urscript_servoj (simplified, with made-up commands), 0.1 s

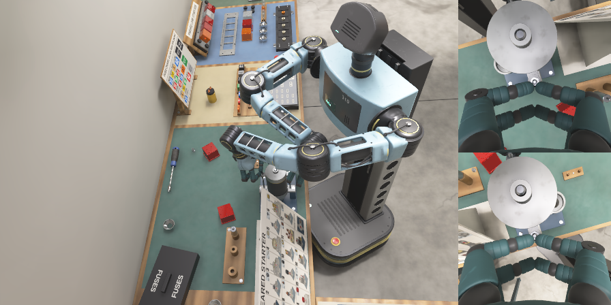R joints 92 -2 -99 105 -99 96 63, 330 49 956, 21 -22 -95, -71 -70 0, 0, tips 19 -8 109, 19 9 109, -19 6 108, -19 -6 108. L joints 95 -6 -108 62 -71 93 109, 445 -28 954, -22 21 -95, 71 70 -1, 1, tips 19 9 109, 19 -8 109, -19 -6 108, -19 6 108. Torso joints 727. Base. Camera 696 677 2124, -14 -59 -80, -89 42 -16
right: servoj([1.5988, -0.0372, -1.7362, 1.8376, -1.7289, 1.6779, 1.0975])
right: rq_move(254)
right: set_thumb([0.019, -0.008, 0.109])
right: set_index([0.019, 0.009, 0.109])
right: set_middle([-0.019, 0.006, 0.108])
right: set_ring([-0.019, -0.006, 0.108])
left: servoj([1.6556, -0.0986, -1.8764, 1.0736, -1.2329, 1.6294, 1.8987])
left: rq_move(253)
left: set_thumb([0.019, 0.009, 0.109])
left: set_index([0.019, -0.008, 0.109])
left: set_middle([-0.019, -0.006, 0.108])
left: set_ring([-0.019, 0.006, 0.108])
set_torso([0.727])
set_base([0.000, 0.000, 0.0000])

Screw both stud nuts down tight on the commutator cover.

right: servoj([1.5619, -0.0819, -1.7110, 1.6918, -1.6549, 1.7356, 1.3783])
right: rq_move(255)
right: set_thumb([0.019, -0.005, 0.107])
right: set_index([0.019, 0.003, 0.105])
right: set_middle([-0.019, 0.002, 0.106])
right: set_ring([-0.019, -0.002, 0.105])
left: servoj([1.6771, -0.1282, -1.8848, 1.1447, -1.3131, 1.6319, 1.6076])
left: rq_move(255)
left: set_thumb([0.019, 0.003, 0.105])
left: set_index([0.019, -0.001, 0.103])
left: set_middle([-0.019, 0.000, 0.104])
left: set_ring([-0.019, 0.000, 0.104])
set_base([0.000, 0.000, 0.0004])
